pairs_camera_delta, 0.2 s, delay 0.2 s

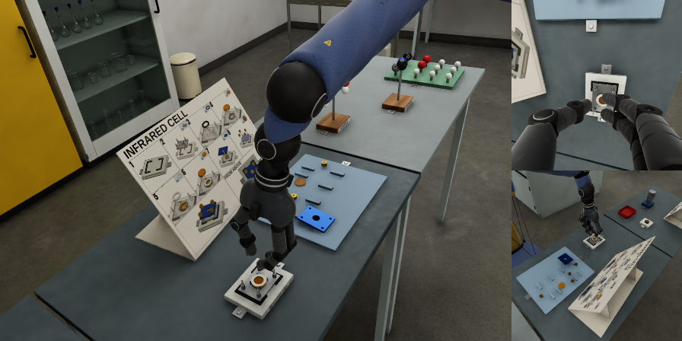R 7 165 819, -11 81 58, 81 41 -42, 14, tips 0 -19 176, 15 17 178, -15 18 178. Camera 684, -10 -82 -57

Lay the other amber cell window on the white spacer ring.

position x=+26 y=-71 z=+51 rotation rx=+1.8 ry=-13.8 rz=+18.7 grip=+1 thumb thumb_x=+0 thumb_y=+0 thumb_z=+0 index index_x=+0 index_y=+0 index_z=+0 middle middle_x=+0 middle_y=+1 middle_z=+0
